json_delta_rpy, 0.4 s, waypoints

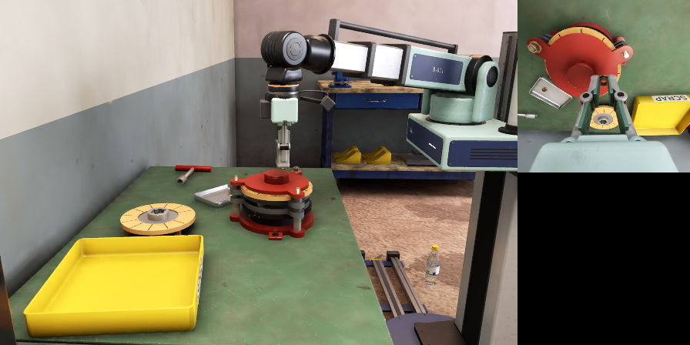R 548 396 157, 0 0 -100, -11 99 0, 12. Base. Camera 545 1320 401, 6 -96 -28, -100 -6 0

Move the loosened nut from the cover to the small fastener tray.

{"arm": {"position": {"x": 74.5, "y": -87.2, "z": 0.4}, "rotation": {"roll": -0.2, "pitch": 0.0, "yaw": -45.1}, "grip": 0.00}, "base": {"forward": 0.0, "left": 0.1, "turn_left": 0.0}}
